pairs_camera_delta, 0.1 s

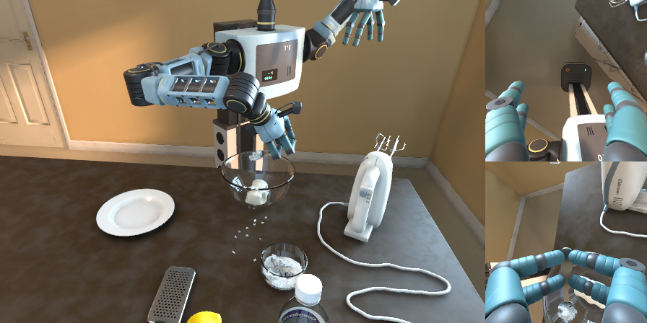R 119 -43 843, 55 46 69, 4 82 -58, 4, tips 19 -10 109, 19 11 109, -19 10 109, -19 -9 109. L 380 -387 1016, 0 87 49, -79 31 -54, 112, tips 19 66 131, 19 -66 131, -19 -66 131, -19 66 131. Camera 541, 0 -87 -49

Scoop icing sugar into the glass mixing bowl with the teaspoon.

R: position x=-5 y=-2 z=-12 rotation rx=+6.4 ry=+4.4 rz=-7.8 grip=-4 thumb thumb_x=+0 thumb_y=+9 thumb_z=-8 index index_x=+0 index_y=-13 index_z=-10 middle middle_x=+0 middle_y=-13 middle_z=-10 ring ring_x=+0 ring_y=+12 ring_z=-10 | L: position x=+0 y=+1 z=-1
